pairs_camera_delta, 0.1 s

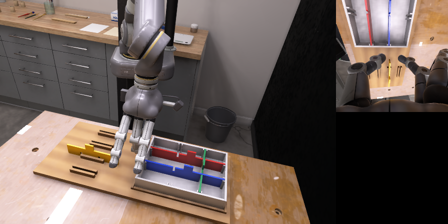R -79 86 666, -13 87 47, -21 44 -87, 32, tips 0 -29 176, 30 121 160, 0 27 178, -30 124 157. Camera 1455, 9 -81 -58

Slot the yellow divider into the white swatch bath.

position x=-63 y=-12 z=+7 rotation rx=+0.5 ry=+0.0 rz=+0.0 grip=+1 thumb thumb_x=+0 thumb_y=+0 thumb_z=+0 index index_x=+0 index_y=+5 index_z=-4 middle middle_x=+0 middle_y=+0 middle_z=+0 ring ring_x=+0 ring_y=+0 ring_z=+0
